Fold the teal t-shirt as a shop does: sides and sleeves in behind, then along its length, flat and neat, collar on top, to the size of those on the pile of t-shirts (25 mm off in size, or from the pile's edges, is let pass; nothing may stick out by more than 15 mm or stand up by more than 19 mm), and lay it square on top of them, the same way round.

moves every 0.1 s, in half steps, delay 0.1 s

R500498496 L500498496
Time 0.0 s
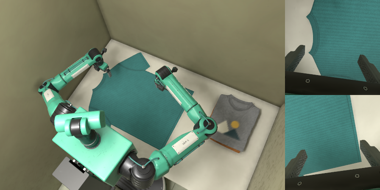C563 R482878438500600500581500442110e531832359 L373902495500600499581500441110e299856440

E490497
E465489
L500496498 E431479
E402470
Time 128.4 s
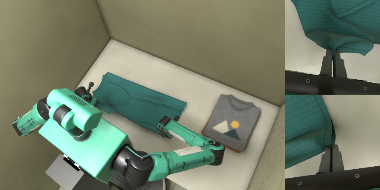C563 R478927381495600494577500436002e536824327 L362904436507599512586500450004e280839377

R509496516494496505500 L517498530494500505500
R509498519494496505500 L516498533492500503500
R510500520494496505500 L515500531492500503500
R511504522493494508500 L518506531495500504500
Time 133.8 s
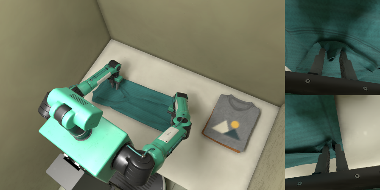C563 R489943405471582450587500450023e500836362 L385940482482594470586500450040e342855428

hold
hold
hold
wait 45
R500496497502500499500 L500496497
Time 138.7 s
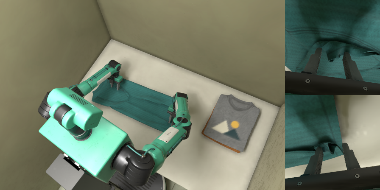C563 R489943405471582450587500450040e501836362 L385940482482594470586500450044e342855428

R500492497505500496500 L502492499503500498500
R503488498510500493500 L502488499505500496500
R503486498514500492500 L503484498506500495500
R502484499517500493500 L504482499509500496500
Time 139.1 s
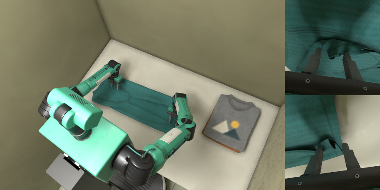C563 R489941405475586455587499451040e506834360 L385939482484595473586500450044e341855427

R502482499516502491500 L503482500509500496500
R503480500517502490500 L503482500508500494500
R502480503519500491500 L504482502510500493500
R501480502519500491500 L504482499511500495500
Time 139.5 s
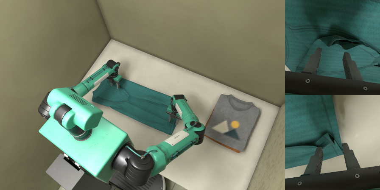C563 R490938406481592467587500450040e517830353 L386935483488597479586500450044e336856425

R502482499517500490500 L504482499509500496500
R503484500516500491500 L503484500508498494500
R503486500512500493500 L502486499506498495500
R501488502509500496500 L502488499506500498500
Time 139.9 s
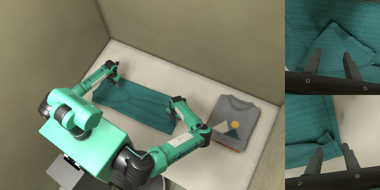C563 R490934407488597479587500450040e524826349 L387932483492599486587500450044e332856422

R502492499505500496500
hold
hold
hold
R498494497502500499497 L508492497502508499494
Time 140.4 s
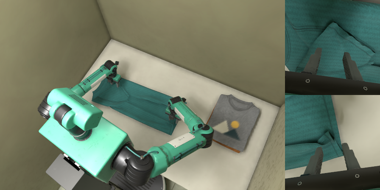C563 R491933407490598482587500450040e526824347 L387931483493599488587500450044e331856422

R498490497 L514484495502514496500
R499486496503500500500 L516480495504518495500
R500484493503500500500 L518478494505520496500
R499484491503500498500 L521476495505522496500
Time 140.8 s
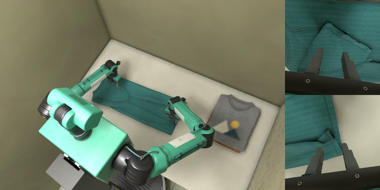C563 R490931407490598483587500450037e527823347 L390929483494599490582499442038e330856422

R499482491503500498500 L522474494506524495500
R498480494503500498500 L524474492506526495500
R498480494503500498500 L527472493504526495500
R497480492503500498500 L530470493504528495500
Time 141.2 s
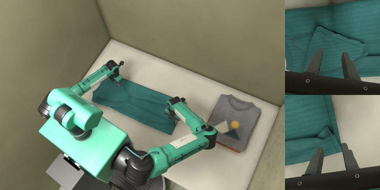C563 R490927406492599486587500450037e530821345 L395924482496600495570500428038e328855423

R497478492503500498500 L530472490505530494500
R497476492504500499500 L533472491505532494500
R497476492504500499500 L533470491505532496500
R498478494503500498500 L535470490503532498500
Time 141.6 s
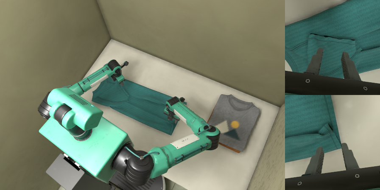C563 R489923405493599489587500450037e533818343 L402918480500600499551500414038e328854425

R498478494505500496500 L536474488502534499500
R497476492 L536476489502536499500
R499476491503500498500 L536474488502536499500
R497476492505500496500 L535476487500534500500
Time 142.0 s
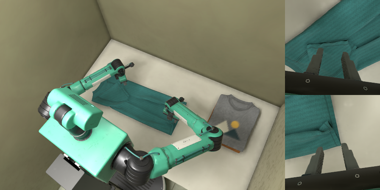C563 R489918404495600492587500450037e535816341 L410912479501600501527501404038e330852429

R497476492 L538476487500534500500
R497478492504500499500 L538478487500534500500
R497478492504500499500 L535480487500534500500
R497478492503500498500 L535480487498532501500
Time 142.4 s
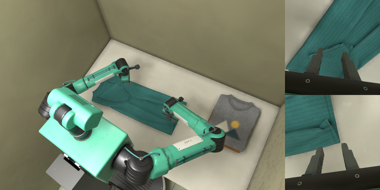C563 R489913403497600495587500450037e538813339 L418908476501600501501501400038e334850433

R498478494503500498500 L533482488498530501500
R498482494503500498500 L532482489500528500500
R498482494503500498500e506486501 L529484489501526502500
R497482492503500498500 L526486488501526502500
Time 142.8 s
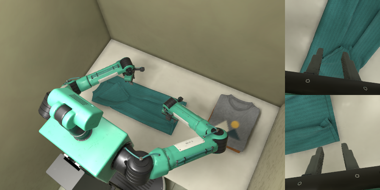C563 R488909402499600498587500450037e539811337 L426904474501600500477500403038e340849437

R496484495 L523486491500524500500
R496486495502500499500 L521488492500520500500
R498488497 L519490491500516500500
R499494496502500499500 L510492493
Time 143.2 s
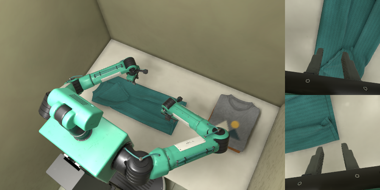C563 R488905401500600500587500450037e541808337 L431901472500600500460500409038e344847439

L502496496500502500500
hold
R499498498
hold
R496498498501502502500
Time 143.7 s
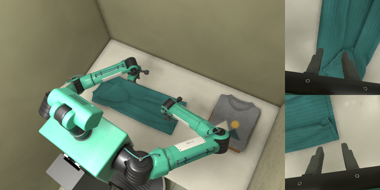C563 R488905401500600500587500450037e541808336 L433901472500600500456500410038e345847439

R489496498499506506500
R479496498500510510500e500500503
R467494499502518516500e500498503 L499498498
R458490501499524523500
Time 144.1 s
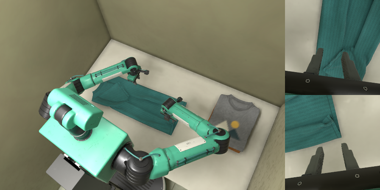C563 R485904401496600500584503446037e541808336 L433901472500600500456500410038e345847439

R450488502497530527500e499502498
R441482504496538532500e501498502
R431474508494544536500e502500499
R428466513492550540500e500502497
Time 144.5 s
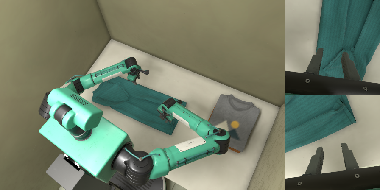C563 R474902401476597502567518428037e541808336 L433901472500600500456500410038e345847439

R425456520489558545500e501502494
R426448524485562551500e501502494
R428438533480566554500e501504494
R435428543474572559500e501504494
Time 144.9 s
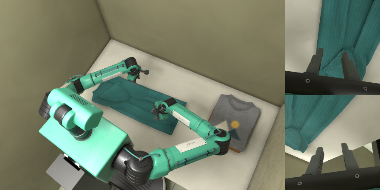C563 R458893406447584510522526406037e542808335 L433901472500600500456500410038e345847439

R446420552469578562500e501504492
R460416561464580566500e502506489
R477416566459582569500e501508487
R495418571454584573500e501508487
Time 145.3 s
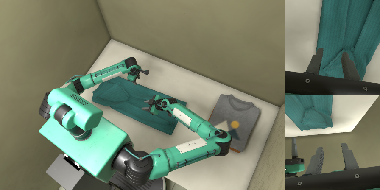C563 R447876418425558531460498408037e542808334 L433901472500600500456500410038e345847439

R514422574449584577500
R533434572447584576500
R549448568445584577500
R565464562443584581500
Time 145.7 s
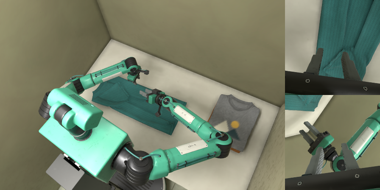C563 R449859434430534562434437460037e543808332 L433901472500600500456500410038e345847439

R575482549441582582500
R582500534443582581500
R581514520443582578500
R578528502442580577500
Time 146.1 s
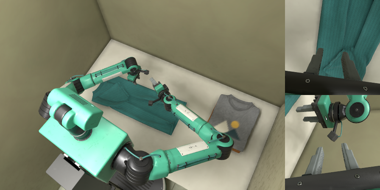C563 R466855446458532585484405527037e543809329 L433901472500600500456500410038e345847439

R573538484443580574500e502500493
R561546468446578569500e504498495
R551548455447578563500e502498496
R539550442447574556500e502498496
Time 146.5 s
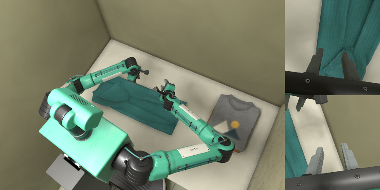C563 R482863443486554583559437550037e544809327 L433901472500600500456500410038e345847439

R527548431448570550500e503496498
R516542424450566544500e503496498
R508534423451560538500e502496499
R499528421455554533500e502496499
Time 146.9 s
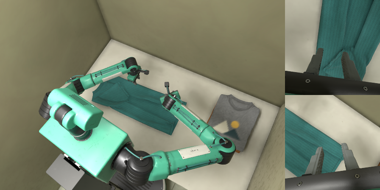C563 R489874429499580560596485522037e545809325 L433901472500600500456500410038e345847439

R494522420456550527500e502496499
R492514424458544521500e500498500
R489506431463540517500e500498500
R488502439468534514500e501498502
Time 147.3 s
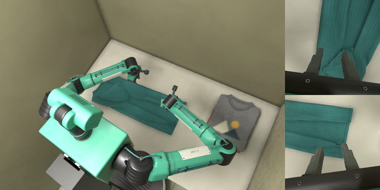C563 R488879412498595530598508484037e545809323 L433900472500600500456500410038e345847439

R490500448473526510500
R491498457478520506500
R492496466482514506500
R494496475488510504500
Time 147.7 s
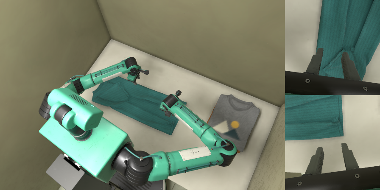C563 R486880400494599510591510461037e545809323 L433901472500600500456500410038e345847439

R495496486493506500500
R498498494497502500500
hold
hold
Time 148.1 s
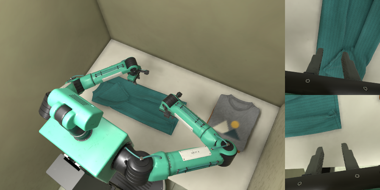C563 R486879397492600504589509455037e545809322 L433901472500600500456500410038e345847439

hold
L512494493500508500500
L526490488498516501500
L534488485498520501500
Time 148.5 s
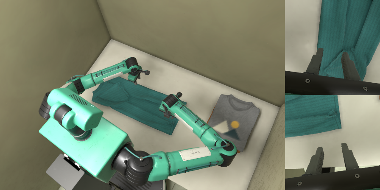C563 R486880397492600504589509455037e545809322 L435900471500600500452500412038e346847440

L537488483501522502500
L540486481501526502500
L545486480498528501500
L547484480498528501500
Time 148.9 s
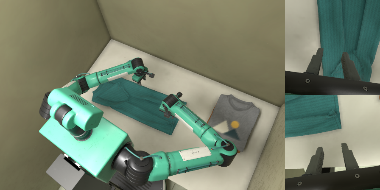C563 R486880397492600504589509455037e545809322 L444898467498600500437499422038e354846442

L551484478501530502500
L555482477501532502500
L555482477498532501500
L557482476498534501500
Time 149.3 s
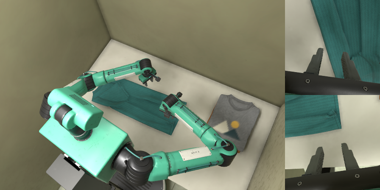C563 R486880397492600504589509455037e545809322 L456894463497600500420498439038e365843443

R497498500 L558482475500534503500
L558480475500536503500
L558480475500536500500
L558482475500536500500
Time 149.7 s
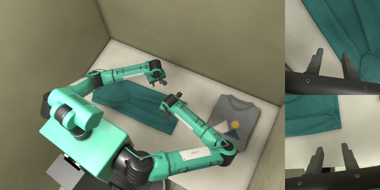C563 R486880397492600504589509455037e545809323 L469891458495600500407495463038e378839444

L558482475498536501500
L561480475498534501500
L558480475501534502500
L557480476501534502500
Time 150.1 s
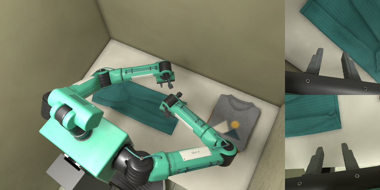C563 R486880397492600504589509455037e545809323 L483887452494600501401494490038e392834443

L555482477498534501500
L551482478498532501500
L551484478500532500500
L547484480500530500500
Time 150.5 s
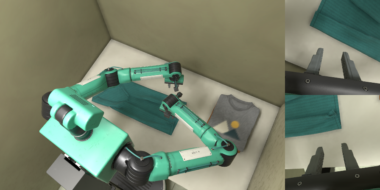C563 R486880397492600504589509455037e545809323 L496884447493600502402492516038e405828440

L543484481500526500500
L541484482500524500500
L535486484500522500500
L531488485500520500500
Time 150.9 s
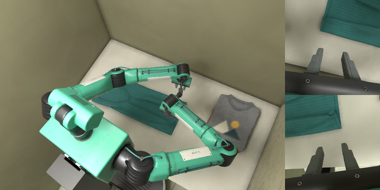C563 R486880397492600504589509455037e545809323 L506881444492600503407492535038e416822435

L526490488500518500500
R497498500 L512492493500510500500
L500496497
hold
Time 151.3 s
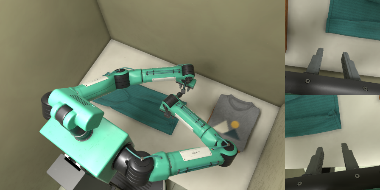C563 R486880397492600504589509455037e545809323 L511879441492600504411491545038e422818431

hold
hold
hold
L494498499
hold
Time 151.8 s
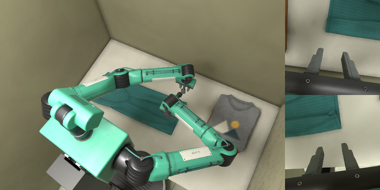C563 R486880397492600504589509455037e545809323 L511879442492600504411491545038e422818431

hold
hold
Le507486502
Le507472512
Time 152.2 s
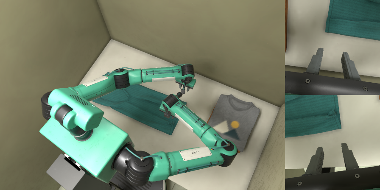C563 R486880397492600504589509455037e545809323 L511880442492600504411491545038e422818432

Le510460520
Le511458519
L496496498500502500500e512456516
Le512456513
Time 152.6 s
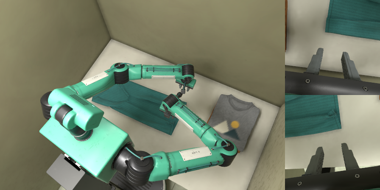C563 R486880397492600504589509455037e545809323 L511880442492600504411491545038e422811436

Le511458509
L496498501e516454505
Le518456501
Le516466498
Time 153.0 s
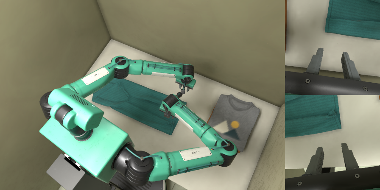C563 R486880397492600504589509455037e545808323 L511880442492600504411491545038e424801439

hold
hold
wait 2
R497500500 L496500498
R497506500e501506504 L496506498e505510494
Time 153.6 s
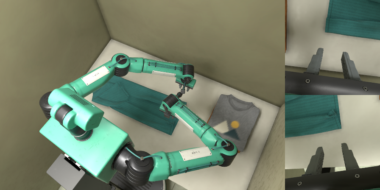C563 R486880397492600504589509455037e545809323 L511879442492600504411491545038e426796440

R497516500e501516504 L496516498e505520494
R497526500e500528503 L496526498e505530494
R497536500e498536501 L497534500e505540494
R496544498e498542501 L496542501e506546491
